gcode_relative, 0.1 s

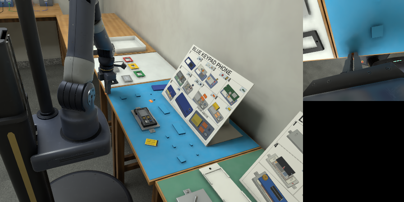R 237 258 815, 0 0 -100, 19 -98 0, 7. Base. Camera -4 -788 1460, 36 76 -55, 92 -39 7

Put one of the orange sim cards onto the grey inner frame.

G91 G1 X-4.9 Y0.7 Z1.3 A0.4 B0.2 C-2.3 S23.5
